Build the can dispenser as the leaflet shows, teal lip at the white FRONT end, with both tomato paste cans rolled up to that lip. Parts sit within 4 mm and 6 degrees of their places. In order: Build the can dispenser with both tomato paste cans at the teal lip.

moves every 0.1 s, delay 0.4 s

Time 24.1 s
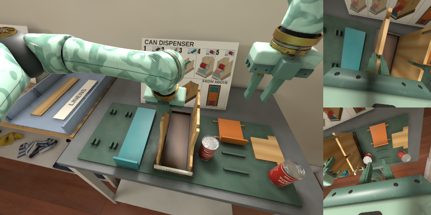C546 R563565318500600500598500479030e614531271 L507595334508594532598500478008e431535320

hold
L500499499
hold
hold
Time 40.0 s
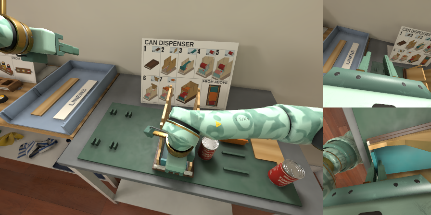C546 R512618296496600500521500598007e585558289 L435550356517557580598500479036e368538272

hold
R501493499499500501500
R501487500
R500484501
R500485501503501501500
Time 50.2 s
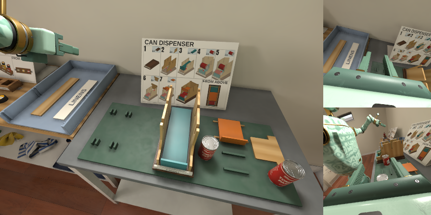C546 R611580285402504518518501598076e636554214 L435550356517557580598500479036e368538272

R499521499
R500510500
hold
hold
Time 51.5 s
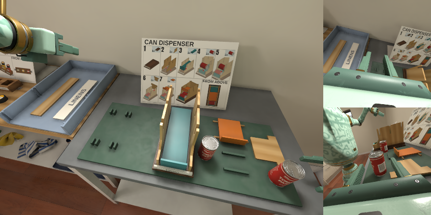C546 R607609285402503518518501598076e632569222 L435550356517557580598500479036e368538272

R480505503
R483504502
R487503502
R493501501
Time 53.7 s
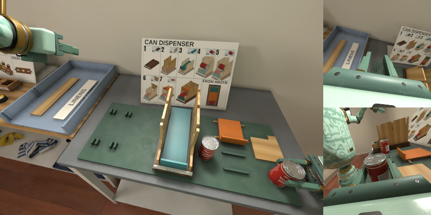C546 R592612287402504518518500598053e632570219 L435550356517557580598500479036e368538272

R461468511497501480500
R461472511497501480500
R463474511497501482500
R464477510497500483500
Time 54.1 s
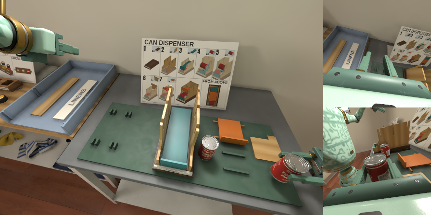C546 R587602289402512517518501598053e634562216 L435550356517557580598500479036e368538272

R465479510497500483500
R465480511497501482500e497502532
R463480511497501481500
R458480512497501479500
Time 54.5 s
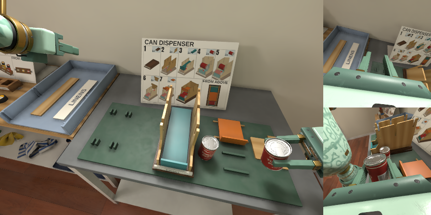C546 R572590294410539516518501598053e636554216 L435550356517557580598500479036e368538272

R454479513496501476500
R449479515495501474500
R447480515495501472500
R446482515496501471500
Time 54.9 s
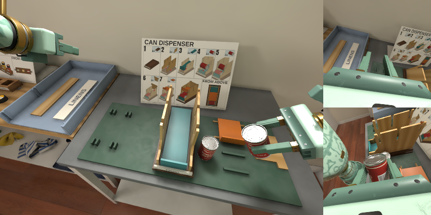C546 R556582299423563514519501598053e635556229 L435550356517557580598500479036e368538272

R447484514496500472500
R451488513496500474500
R457493511497500478500
R467501508498500483500
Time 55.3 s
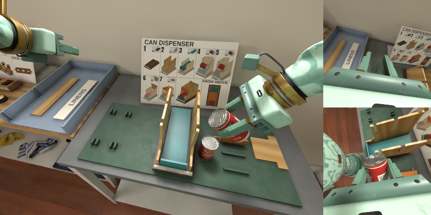C546 R536575305452587508520502598053e621549264 L435550356517558580598500479036e368538272

R477509506498500488500
R488514503499500494500
R495514501
R499508499
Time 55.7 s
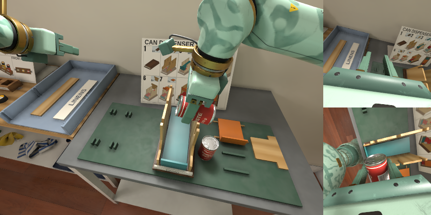C546 R516570312488599502521501598053e590528287 L435550356517557580598500479036e369538272

R500502499
hold
hold
hold
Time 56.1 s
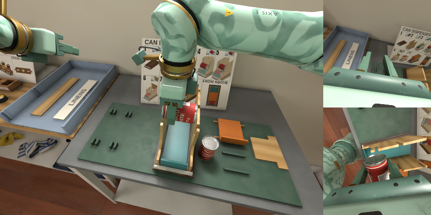C546 R510575314500600500521500598053e578526291 L436550356517557580598500479036e369538272

R503504500
R505509501500500499500
R505510501
R504509501
R503514500
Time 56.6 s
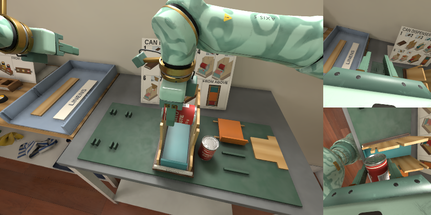C546 R510576314499600500521500598053e578526291 L435550356517557580598500479036e368538272

R502521500
R501532500
R500541500
R500544500
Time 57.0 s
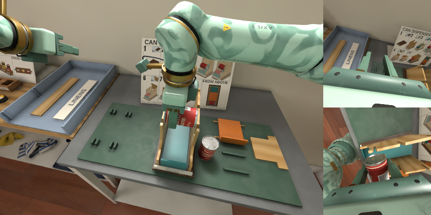C546 R511580314500600500521500598053e579528291 L435550356517557580598500479036e368538272

R500543499
R500536499
R500527499e499521499
R500518499
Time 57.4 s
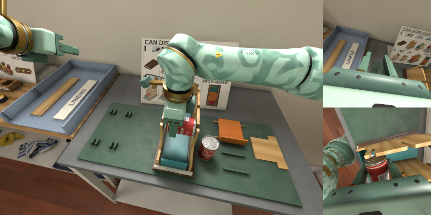C546 R512593314500600500521500598053e580536292 L435550356517557580598500479036e368538272

R501512499
R501509500
R500507500
hold
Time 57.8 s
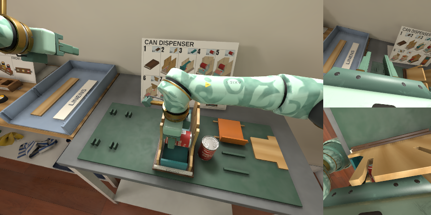C546 R512609314500600500521500598053e580547292 L435550356517557580598500479036e368538272

R500500499
hold
hold
R500500500500500500523
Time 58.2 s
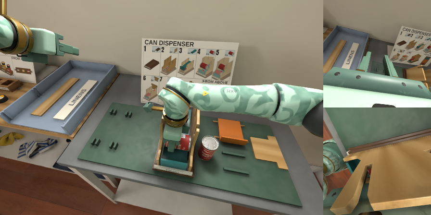C546 R512614314500600500521500598053e580550292 L435550356517557580598500479036e368538272

hold
hold
hold
hold
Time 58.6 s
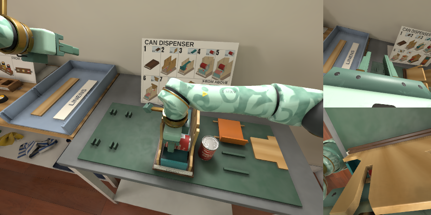C546 R512614314501600500521500598053e580550292 L435550356517557580598500479036e368538272

hold
R499491498
R498484496500501501500
R497486488
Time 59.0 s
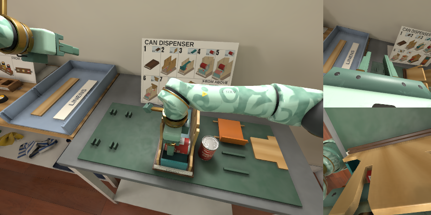C546 R512614314501600500521500598076e579550292 L435550356517557580598500479036e368538272

R497493480
R496497476
R495497477
R496488483
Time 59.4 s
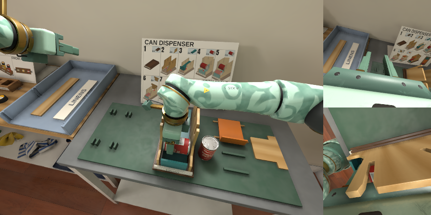C546 R511610313500600500522500598076e580548292 L435550356517557580598500479036e369538272

R498475491
R500459497
R501448499
R503447499500500503500
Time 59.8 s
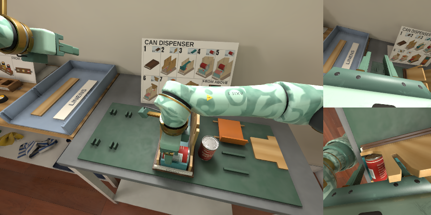C546 R509609304500600500522500598076e580548292 L435550356517557580598500479036e368538272

R507453500501500507500e517484494
R517463501504502515500e540502486
R527473501507503523500e560520475
R534483502509504529500
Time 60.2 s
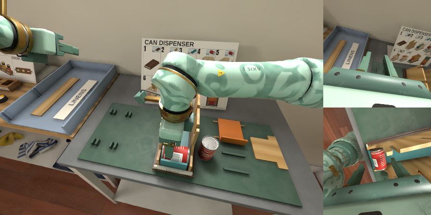C546 R509590303499600501522500598076e581538292 L435550356517557580598500479036e369538272

R536492502510504531500
R535502502510505532500
R535511502510505531500
R535519501509504529500
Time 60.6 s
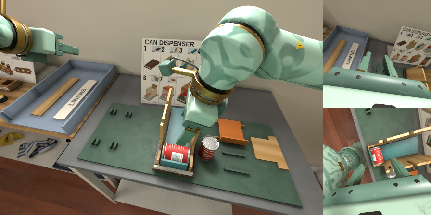C546 R517576303474596509525498597076e596537285 L435550356517557580598499479036e369538272

R533524501508503528500
R529528501508503525500
R527531501507504522500
R524531501506504519500
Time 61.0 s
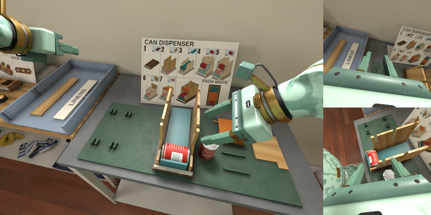C546 R532577303437573525533496594076e623558259 L435550356517557580598500479036e368538272

R521529501505503516500
R518527501505503513500
R516526500504503512500
R515526500504502512500
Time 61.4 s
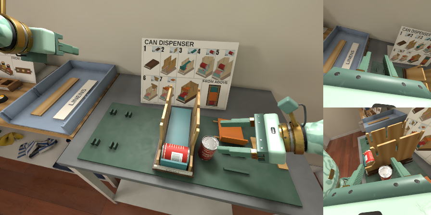C546 R543589303417544535538498593076e632568229 L435550356517557580598500479036e368538272

R514525500504501512500
R511520499503501509500
R508513499503501506500
R504506499502501503500
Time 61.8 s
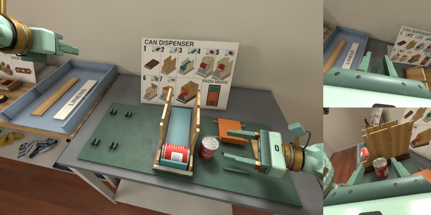C546 R551600303412525540542500591076e630575217 L435550356517557580598500479036e368538272

R501503500
R500500500
hold
hold
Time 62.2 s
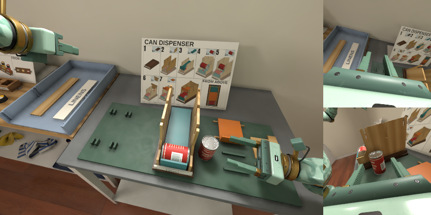C546 R555607303410512543543500590076e625584213 L435550356517557580598500479036e368538272

hold
R491501503
R482503505499499499500
R480503505
R484502504
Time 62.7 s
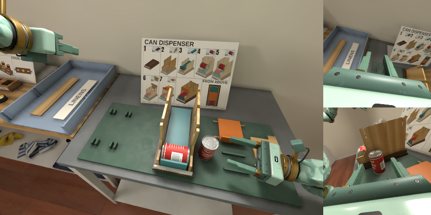C546 R555607303410512543543500590076e624585212 L435550356517557580598500479036e368538272

R485504505
R484505506
R482507508
R482507508
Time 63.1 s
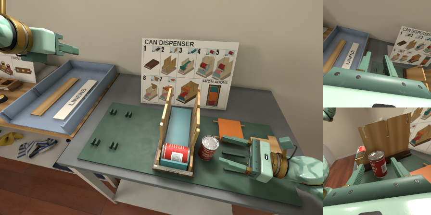C546 R549609305410513542542501591076e623587215 L435550356517557580598500479036e369538272

R485506506
R488504505
hold
hold
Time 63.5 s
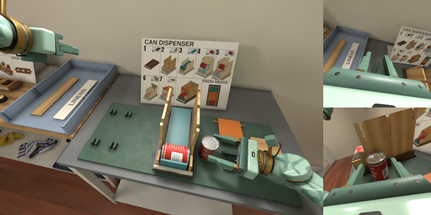C546 R542611308410513542542501591076e620591219 L435550356517557580598500479036e368538272

hold
hold
R499500500
R499500500500500500460
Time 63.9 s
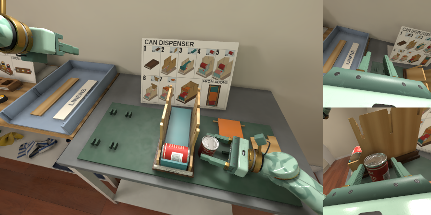C546 R538613310410513542542501591076e617594223 L435550356517557580598500479036e368538272

R500500500500500500460
R500499499500500500460
R500500499500500500490
R500500499500500500490
R500500500500500499490
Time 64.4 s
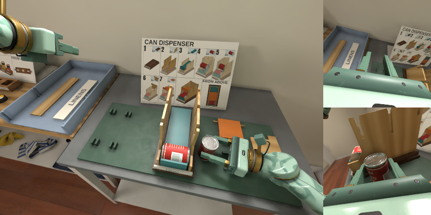C546 R538613310410513542543500591053e617594223 L435550356517557580598500479036e368538272

hold
hold
hold
hold
R501489499
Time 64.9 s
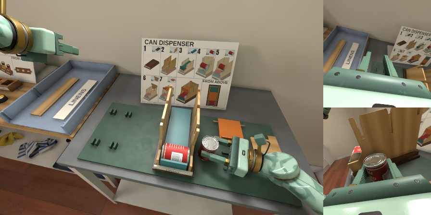C546 R538613310410513542543501590053e617593223 L435550356517557580598500479036e368538272

R501475499
R500457500
R500445500501500501500
R501437499
R501434499
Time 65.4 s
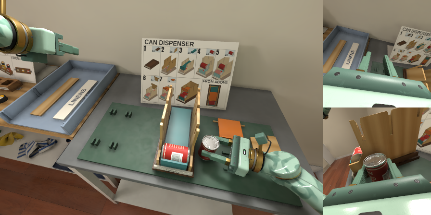C546 R538610310410514542543500590053e618593223 L435550356517557580598500479036e368538272

R500435499500500500500e517464514
R498438500500499498500
R493450502498498493500
R489465504496498487500
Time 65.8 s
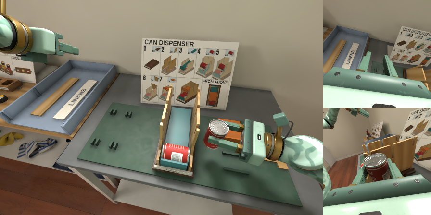C546 R538587310410514542543500590053e625583225 L435550356517557580598500479036e368538272

R484483507494498480500
R480497509492497475500
R479504510491497471500
R479505510490497469500
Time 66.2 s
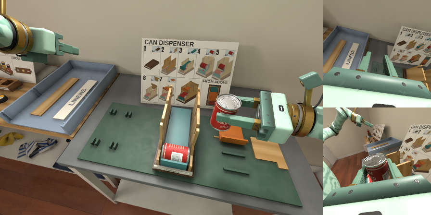C546 R536564311411521540541499591053e631568233 L435550356517557580598500479036e368538272

R479504509490496468500
R479503509490496468500
R479503509490496468500
R479503508490496468500
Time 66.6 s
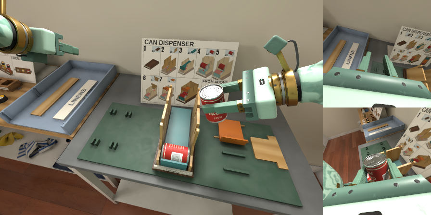C546 R528564315424557531536496593053e627555253 L435550356517557580598500479036e368538272

R480502508491496469500
R481502507491495470500
R485508506492496475500
R488514505494497482500
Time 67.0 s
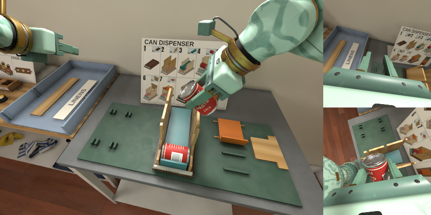C546 R520566320457589516529497596053e609535277 L435550356517557580598500479036e368538272

R494517503497498491500
R498515500499499497500
R500509499
hold
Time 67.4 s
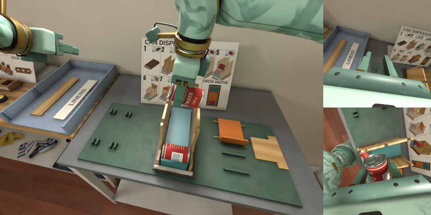C546 R514569323495600502523499597053e583517288 L435550356517557580598500479036e369538272

hold
hold
hold
hold
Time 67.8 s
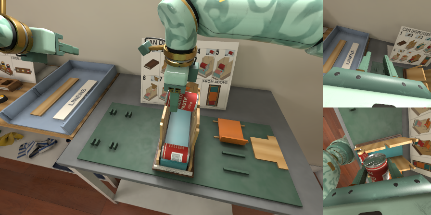C546 R512574324500600500521500598053e576518290 L435550356517557580598500479036e368538272

hold
hold
R500498498
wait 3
R503504500
R505509501
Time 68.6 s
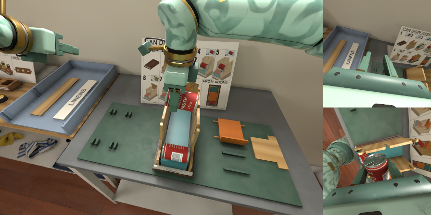C546 R512574324500600500521500598053e576518290 L435550356517557580598500479036e368538272

R505510501
R504509500
R502513500
R501520500
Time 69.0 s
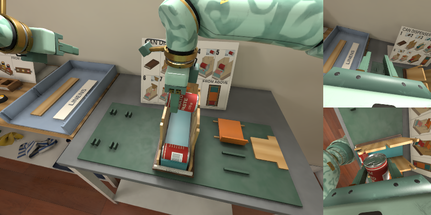C546 R513575324500600500521500598053e576518290 L435550356517557580598500479036e369538272

R500532500
R500541500501501500500
R500544499
R501543499
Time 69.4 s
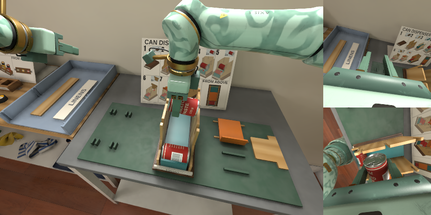C546 R514581324500600500521500598053e578521290 L435550356517557580598500479036e368538272

R500536499
R500528500
R501518500
R501512499
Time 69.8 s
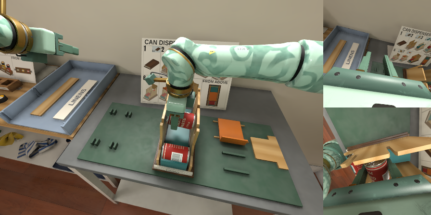C546 R514598324500600500522500598053e578531292 L435550356517557580598500479036e368538272

R500508499
R500507500
R500503500
hold
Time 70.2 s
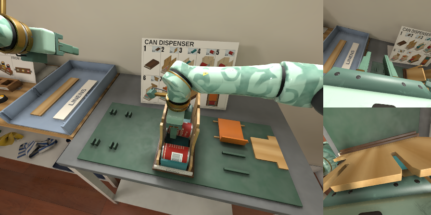C546 R514610324500600500522500598053e578539293 L435550356517557580598500479036e368538272

R500499499
hold
R500500499500500500523
hold
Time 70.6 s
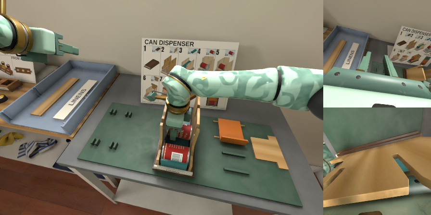C546 R514612324500600500522500598053e577541293 L435550356517557580598500479036e368538272

hold
hold
R500499500
hold
hold
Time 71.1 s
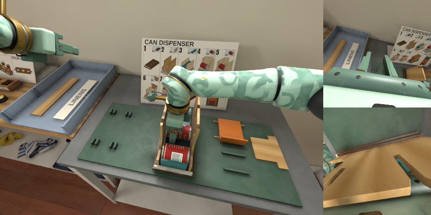C546 R514612324500600500522500598076e577541293 L435550356517557580598500479036e368538272

hold
R500493499494500501500
R500487498488499502500
R500483497485499503500
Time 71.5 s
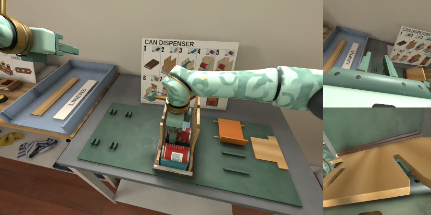C546 R514612324500600500522500598076e577541293 L435550356517557580598500479036e368538272

R499484494486499503500
R497490487491500502500
R496495481496500501500
R497494481
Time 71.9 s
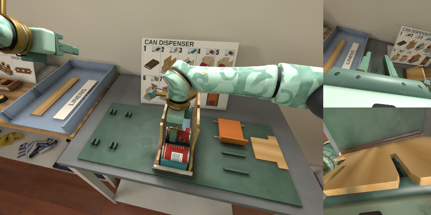C546 R514610324499600492521508597076e576540293 L435550356517557580598500479036e368538272

R497486485499500500500
R498471491
R500456497
R501447500e502472496
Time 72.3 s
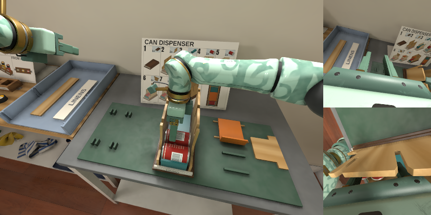C546 R513605319495598478520522595076e576539293 L435550356517557580598500479036e369538272

R504446501500500501500
R516455506501499504500
R530465512503498508500
R546480516504498509500
